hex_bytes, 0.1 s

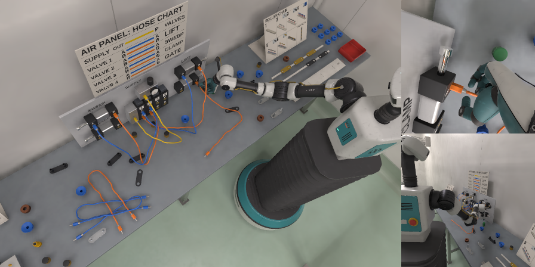R 140 1354 943, -87 46 -17, 39 87 31, 10, tips 18 29 107, 18 65 107, 7 44 70, -10 40 64, -21 39 56. Base. Camera 2301, 10 90 43, 99 -11 0

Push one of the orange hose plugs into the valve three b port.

804803802800800800E2280080080080080080080080181C80180080F800800800800800800
